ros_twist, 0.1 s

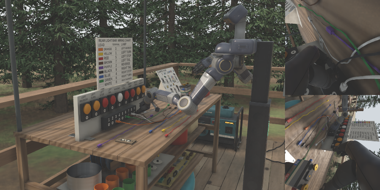R 399 -439 289, 71 0 -71, 0 100 0, 96, tips 15 -12 123, 21 106 124, 4 106 125, -13 107 122, -28 104 102. L 668 119 45, 78 16 -60, 0 97 26, 0, tips 16 -37 123, 17 -58 125, 7 -45 63, -10 -43 55, -22 -42 50. Base. Camera -225 1772 556, 45 -87 -20, -89 -46 0

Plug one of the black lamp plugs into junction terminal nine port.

right_twist: {linear: {x: 0.000, y: 0.000, z: 0.000}, angular: {x: 0.00, y: 0.00, z: 0.00}}
right_gripper: {position: 0.096}
right_thumb: {thumb_x: 0.000, thumb_y: 0.000, thumb_z: 0.000}
right_index: {index_x: 0.000, index_y: 0.000, index_z: 0.000}
right_middle: {middle_x: 0.000, middle_y: 0.000, middle_z: 0.000}
right_ring: {ring_x: 0.000, ring_y: 0.000, ring_z: 0.000}
right_little: {little_x: 0.000, little_y: 0.000, little_z: 0.000}
left_twist: {linear: {x: 0.002, y: 0.001, z: 0.011}, angular: {x: 0.00, y: 0.00, z: 0.00}}
left_gripper: {position: 0.000}
left_thumb: {thumb_x: 0.000, thumb_y: 0.000, thumb_z: 0.000}
left_index: {index_x: 0.000, index_y: 0.000, index_z: 0.000}
left_middle: {middle_x: 0.000, middle_y: 0.000, middle_z: 0.000}
left_ring: {ring_x: 0.000, ring_y: 0.000, ring_z: 0.000}
left_little: {little_x: 0.000, little_y: 0.000, little_z: 0.000}
cmd_vel: {linear: {x: 0.000, y: 0.000}, angular: {z: 0.00}}
